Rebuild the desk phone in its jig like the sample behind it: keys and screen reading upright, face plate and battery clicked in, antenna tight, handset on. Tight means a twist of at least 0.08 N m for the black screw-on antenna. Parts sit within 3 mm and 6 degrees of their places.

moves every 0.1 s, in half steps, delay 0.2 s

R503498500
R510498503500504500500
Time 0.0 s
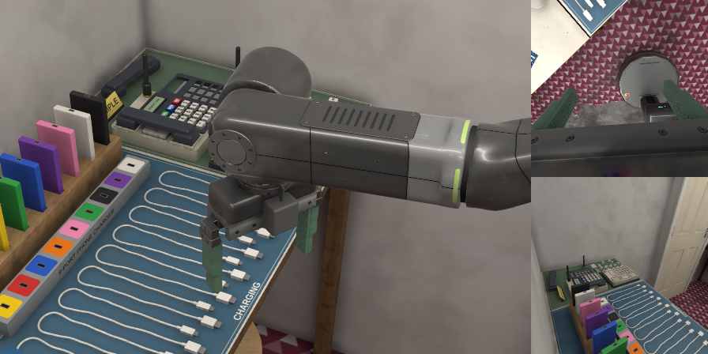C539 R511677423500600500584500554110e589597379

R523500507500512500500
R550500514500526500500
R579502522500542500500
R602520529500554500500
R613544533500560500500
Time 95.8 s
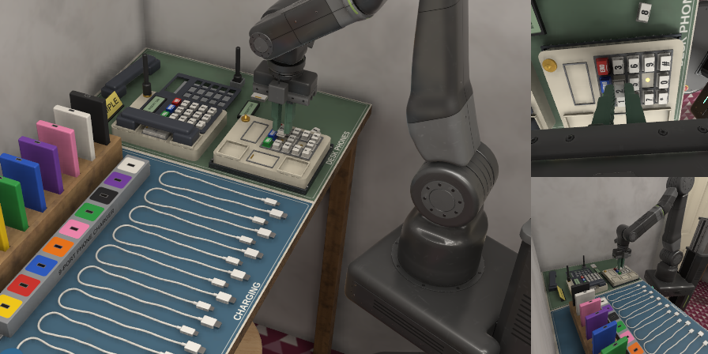C539 R522743583500600500592500462012e570619537

R502510499
R502512499500498500500
R500510500
R500506500500500500507
R502504499
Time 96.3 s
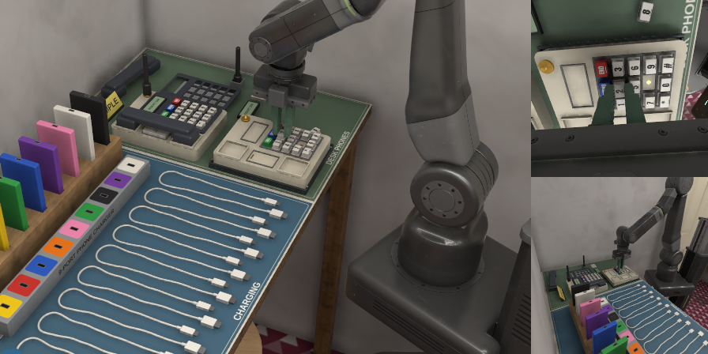C539 R522745583500600500593500462012e568620538

hold
hold
hold
hold
hold
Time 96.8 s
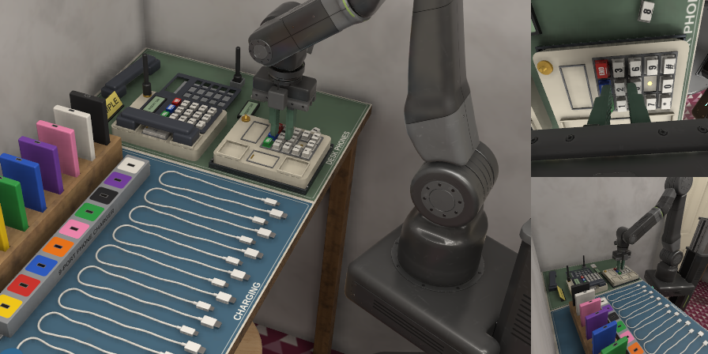C539 R522746583500600500593500462019e567620539

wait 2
R513488510500504500504
R526476523500510500500
R543476538500518500500
R555486550500524500500
R559510555500524500500
R555532550500522500500
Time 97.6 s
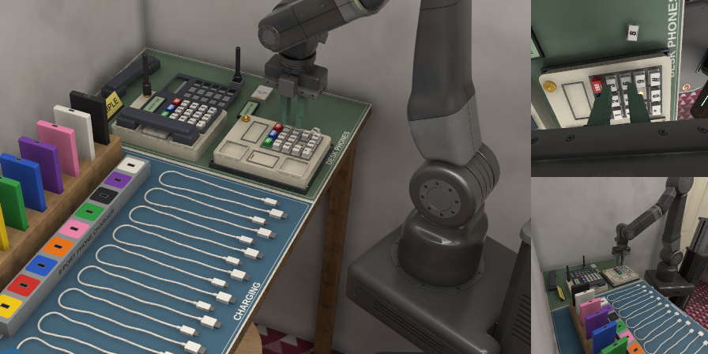C539 R529742589500600500588500453019e571619539

R540540534502516499500
R522534518502510499500
R509520505
hold
hold
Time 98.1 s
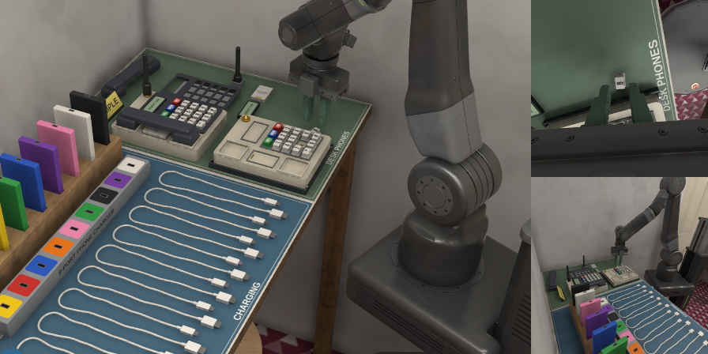C539 R540750599500600500580500440023e570621547

R500498500
R500500500
R500508500
R502516499
R502520499
R500518500
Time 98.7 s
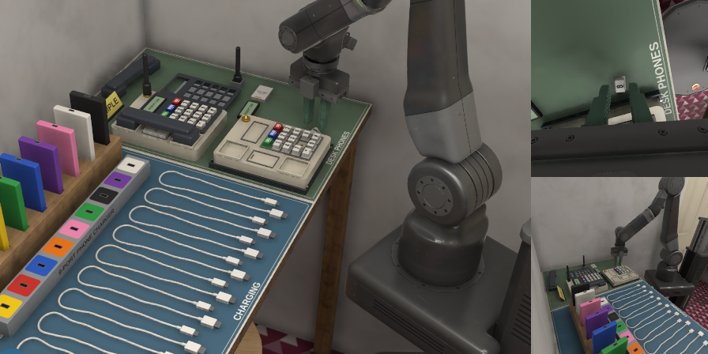C539 R540751599500600500580500440023e569621548

R500510500
hold
hold
R500500497500500500487
hold
R500498500
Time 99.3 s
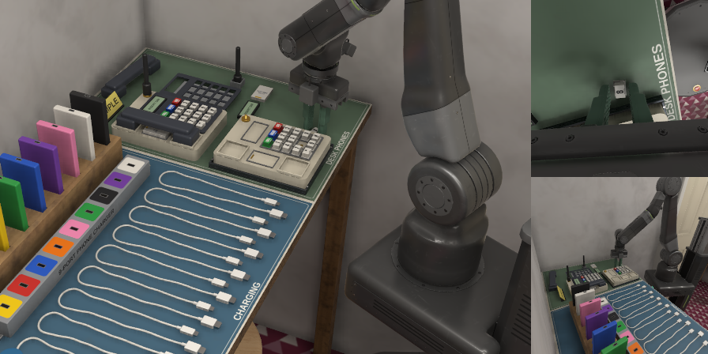C539 R540755599500600500580500440023e566622550

hold
hold
R502500499
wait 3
R500482500
R499464498
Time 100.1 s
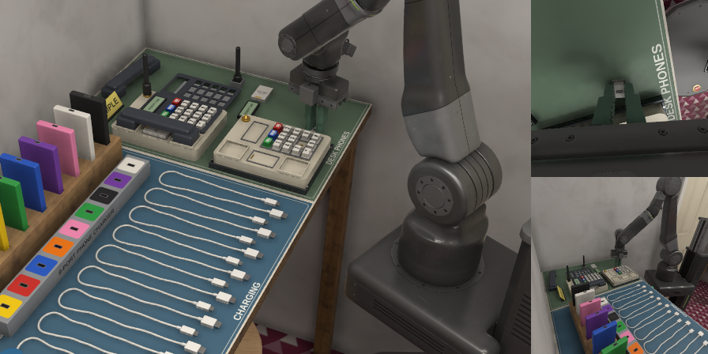C539 R540755599500600500580500440012e566622550

R498448491500498500500
R494440479500492500500
R484448457500484500500
R475466436500478500500
R473484427500476500500
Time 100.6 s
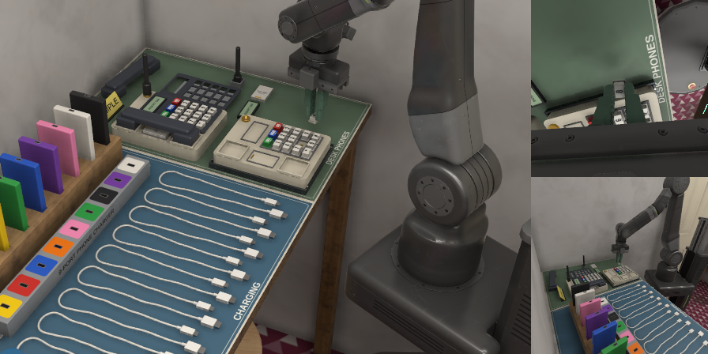C539 R538743597500600500583500444012e573619543

R474498432500476500500
R481512451500482500500
R489518473498490501500
R497514490
hold
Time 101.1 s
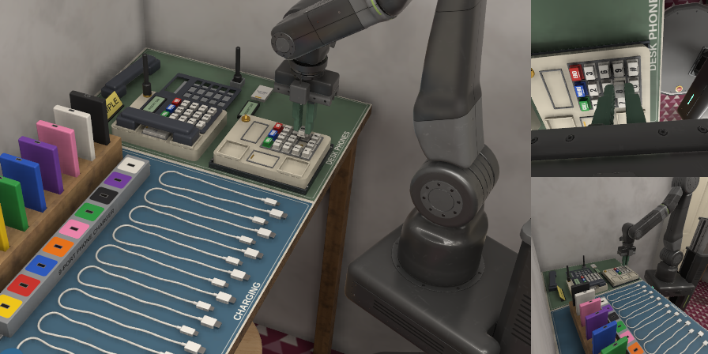C539 R532742580500600501592500461012e578617533

R500500500
hold
R500500500
R500502500
R502506499
R502510499500498500500
R500512497
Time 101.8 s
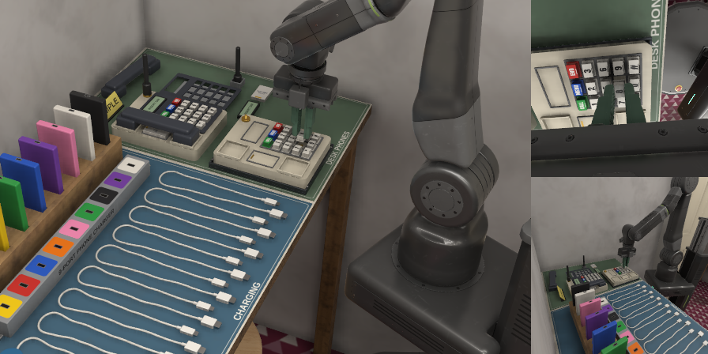C539 R532743580500600500592500461012e576618534

R502510499
R500508500500500500507
hold
hold
hold
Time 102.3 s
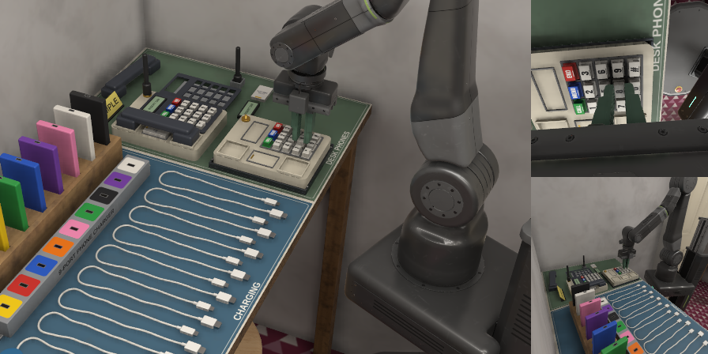C539 R532746580500600500592500462012e574618535

hold
R502500499
hold
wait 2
R491484515500500500519
R479470532
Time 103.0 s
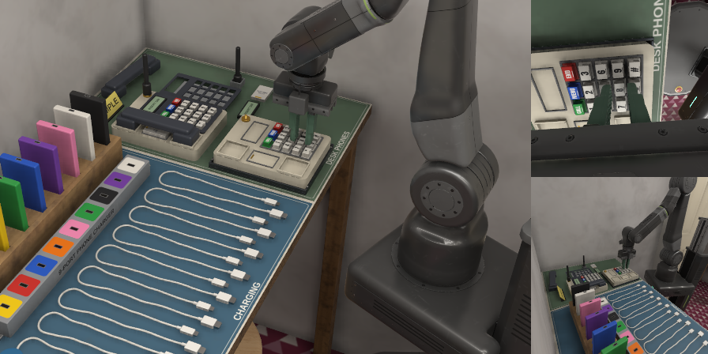C539 R532746580500600500592500462019e574618535

R460464560500498500500
R445468582
R438488595500498500500
R435510598
R436534597500498500500
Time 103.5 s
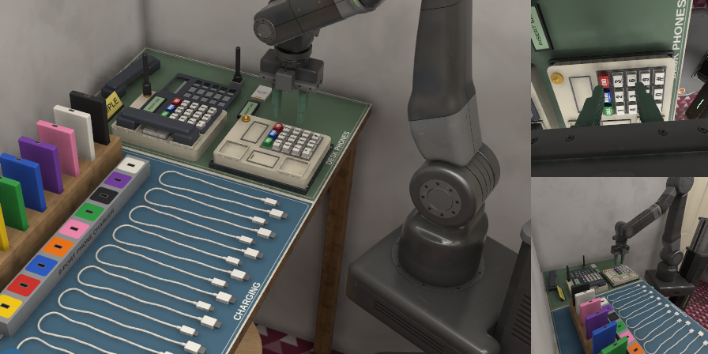C539 R524739591500600500593500463038e570619540

R441552590503496500500
R457552568
R472542542
R488522517
hold
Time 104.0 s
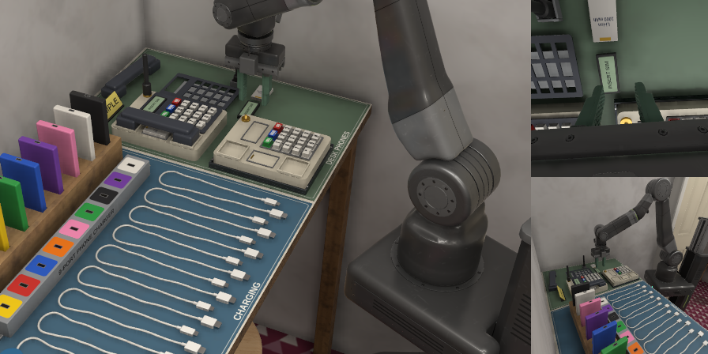C539 R508748616501600500594499465038e551630559

hold
hold
R500500500
R500504500
R502512499
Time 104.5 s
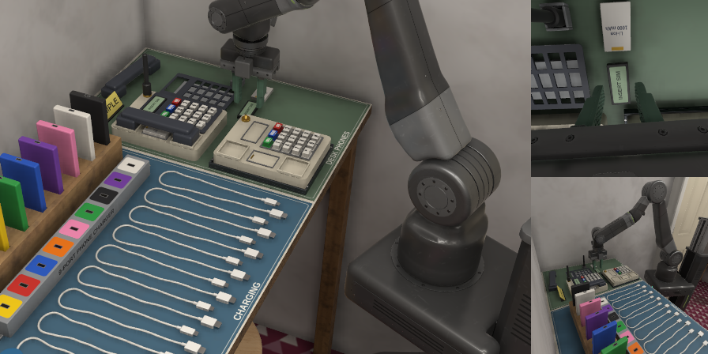C539 R506751618500600501594500465038e548632561

R502516499
R502518499
R502514499
hold
hold
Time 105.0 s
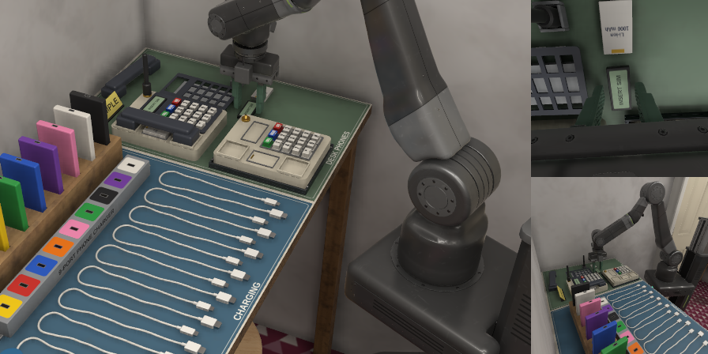C539 R506755618500600501594500465038e547634562

R500498497500500500486
hold
hold
hold
hold
hold
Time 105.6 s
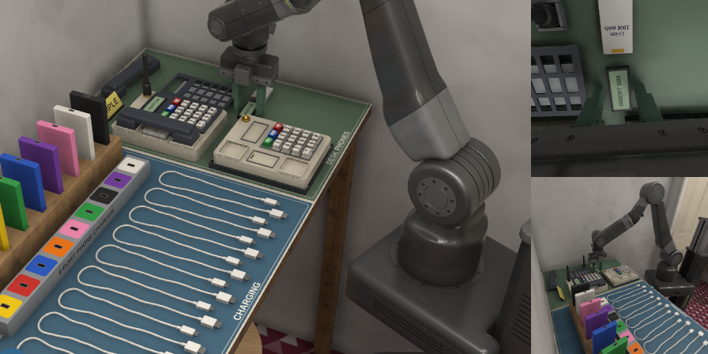C539 R506756618500600501594500465030e546634563

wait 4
R503498500
hold
hold
hold
R502480499
R502460499
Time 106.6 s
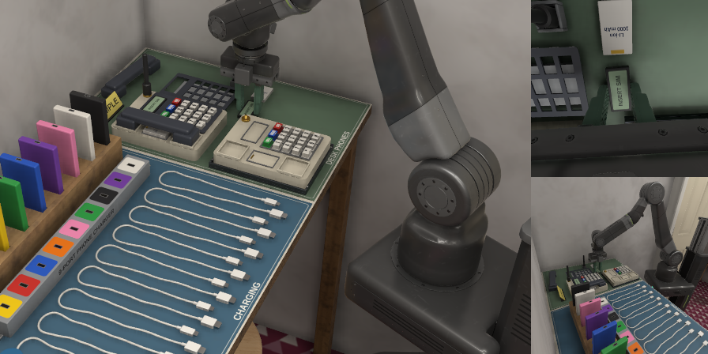C539 R506756618500600501594500465027e546634563

R504442489
R504434473
R506446444500502500500
R508466417500504500500
R511490404500504500500
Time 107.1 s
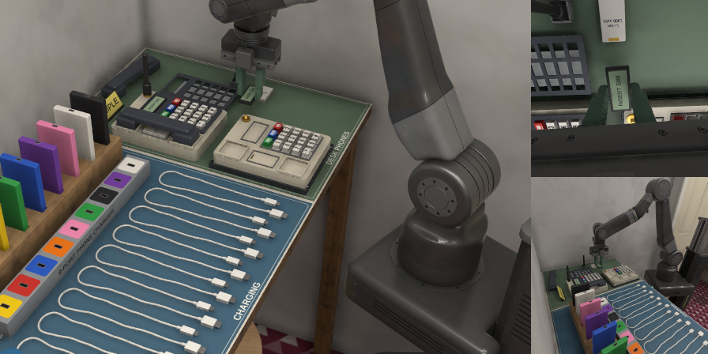C539 R507743614500600501594500465027e552629557

R513506403
R510520423497502500500
R507526448
R503518475498502501500
R503506490
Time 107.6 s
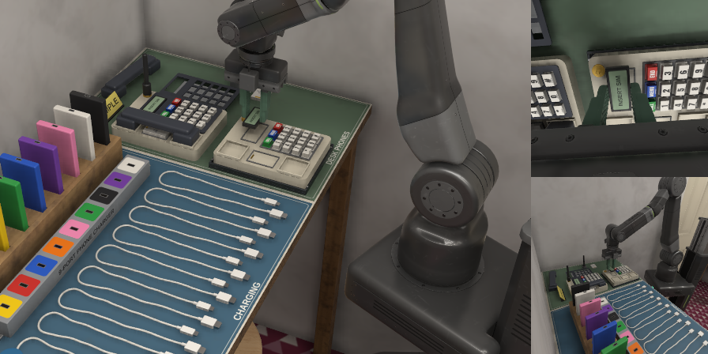C539 R509743591500600500593500462027e559623544

hold
hold
R500500500
R502504499
R500508497
R500510497
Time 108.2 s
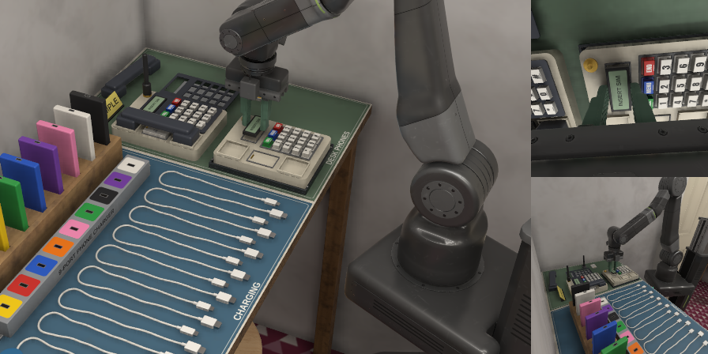C539 R509745589500600500592500462027e559623543

R502508499
R502506499500500500506
hold
hold
hold
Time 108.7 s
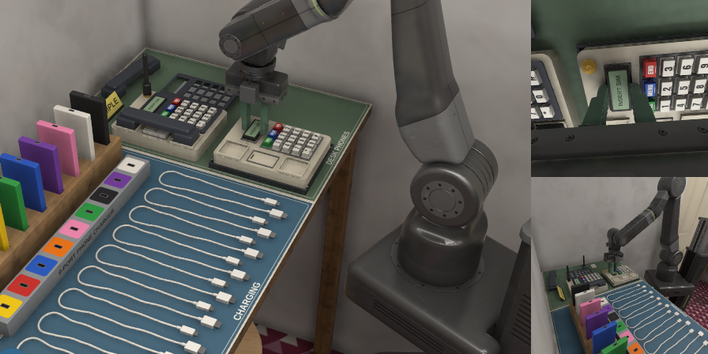C539 R509748589500600500592500462027e557624544

hold
hold
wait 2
R501486502
R498474504500496500540
R490474516500482500540
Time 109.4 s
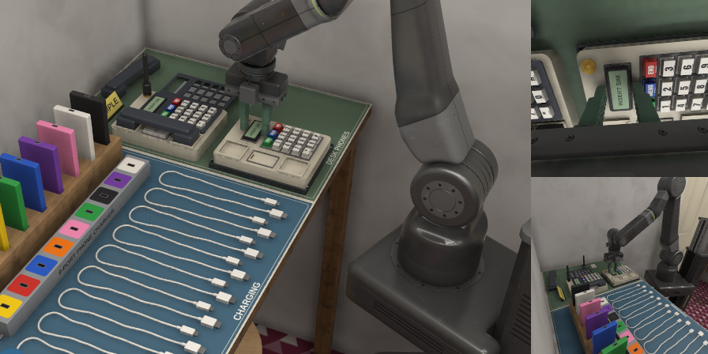C539 R509748589500600500592500462033e557624544

R478482533500466500540
R464490557500444500540
R452496574500424500540
R445500585500412500528
R443500589500408500500
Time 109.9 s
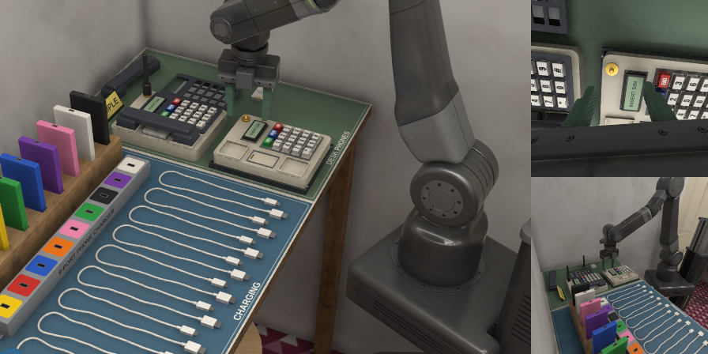C539 R504743596500600500599500486069e555625547

R441500590501406502500
R442502587501406502500
R447512581503414500500
R455524572503424500500
R469530550501446502500
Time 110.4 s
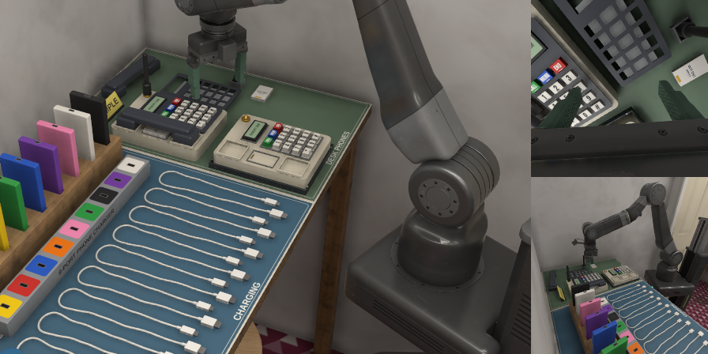C539 R488743620500600499575500566097e541636562

R481530531500466500500
R490518513501484502500
hold
hold
hold
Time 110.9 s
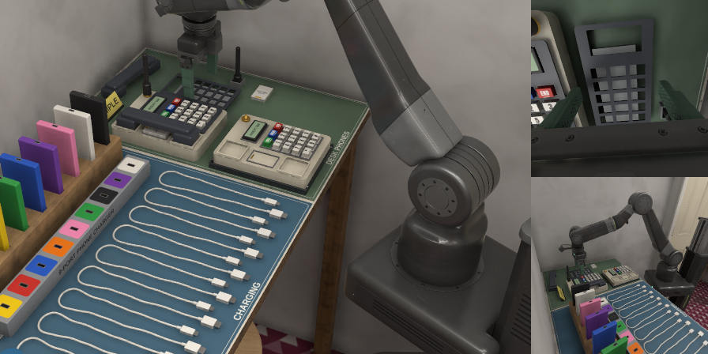C539 R480750633500600500539500592097e533647571

hold
R502508499
R502518499
R502522499
R502520499
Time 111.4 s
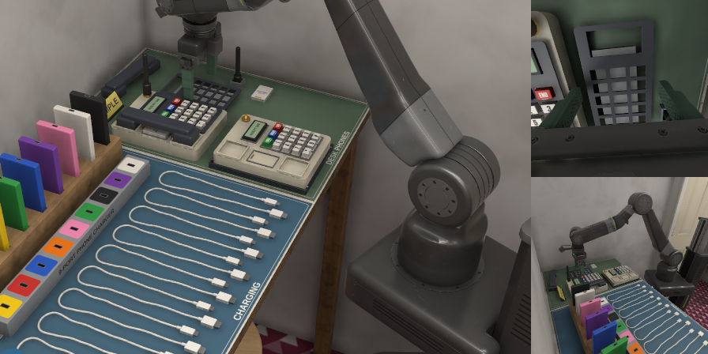C539 R480751633500600500540500592097e533647571

hold
hold
R502498499500500500488
hold
hold
hold
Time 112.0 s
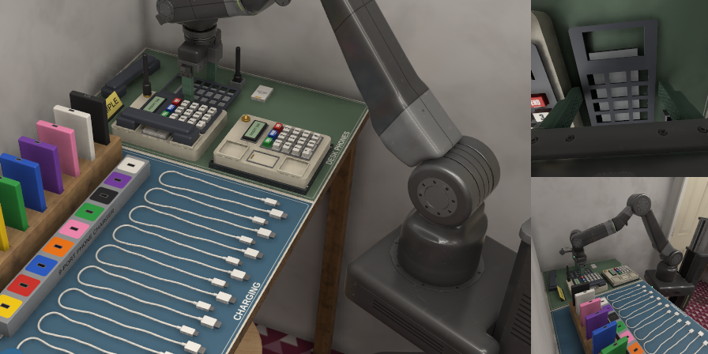C539 R480755633500600500540500592097e532648572

hold
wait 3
R510480490
R521460478
R536438459
R552426441
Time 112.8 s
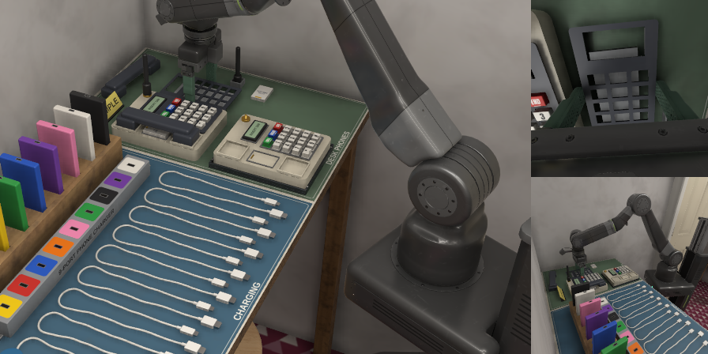C539 R481754632500600500540500592089e533647571

R566426422
R576440412499498498500
R580464408
R582488407
R579500407
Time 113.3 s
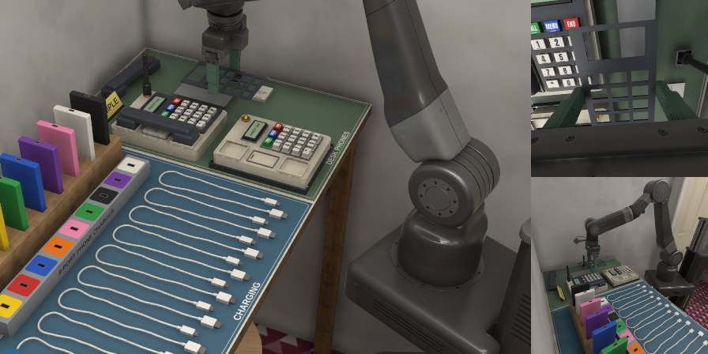C539 R495736615499600501539500592089e549630556

R579506409
R571524418
R561542431
R541546452
R525538470
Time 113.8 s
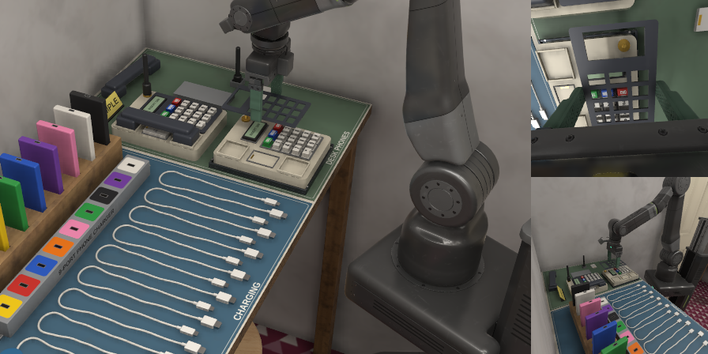C539 R516737591500600500539500592089e567620540

R512520486
R505506496500498500500
hold
hold
hold
